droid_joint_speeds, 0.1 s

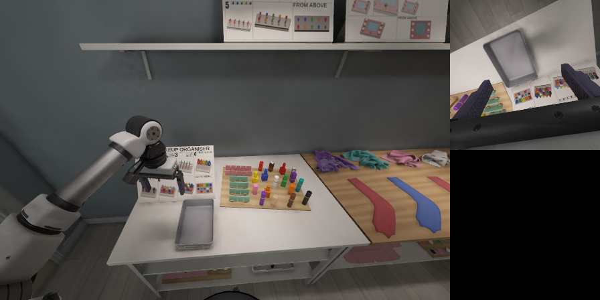R joints -92 92 67 116 78 109 154, 576 246 314, 0 0 -100, 0 100 0, 110. Torso joints 684. Base. Camera 257 9 713, 82 8 -57, 10 -99 0

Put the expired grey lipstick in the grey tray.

[-0.01, 0.01, -0.02, 0.03, -0.01, 0.00, -0.02, 0.00, 0.000, 0.225, -0.178, 0.22]
